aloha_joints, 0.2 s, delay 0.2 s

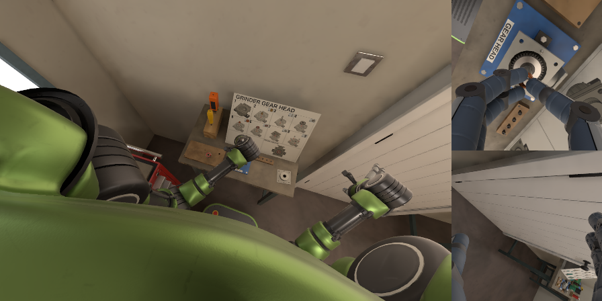R joints 31 -10 130 0 -110 0, 436 -433 242, 66 -39 -64, 55 -33 77, 126, tips 0 -75 146, 12 74 147, -12 74 147. L joints -33 -5 105 -36 -81 -117, 434 68 99, 0 0 -100, 87 50 0, 0, tips 0 8 145, 12 -7 147, -12 -8 146. Torso joints 755. Base. Head 20 66. Camera 88 20 918, 38 14 -91, 34 -94 0
[-0.575, -0.094, 1.838, -0.620, -1.412, -2.046, 0.00, 0.000, 0.008, 0.145, 0.012, -0.007, 0.147, -0.012, -0.008, 0.146, 0.537, -0.176, 2.271, -0.002, -1.919, -0.001, 1.00, 0.000, -0.075, 0.146, 0.012, 0.074, 0.147, -0.012, 0.074, 0.147, 0.755, 0.000, 0.000, 0.000, 0.350, 1.151]

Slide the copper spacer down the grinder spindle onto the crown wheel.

[-0.575, -0.095, 1.838, -0.620, -1.411, -2.045, 0.09, 0.000, 0.014, 0.146, 0.012, -0.013, 0.147, -0.012, -0.013, 0.146, 0.537, -0.176, 2.271, -0.002, -1.919, -0.001, 1.00, 0.000, -0.075, 0.146, 0.012, 0.074, 0.147, -0.012, 0.074, 0.147, 0.755, 0.000, 0.000, 0.000, 0.350, 1.150]
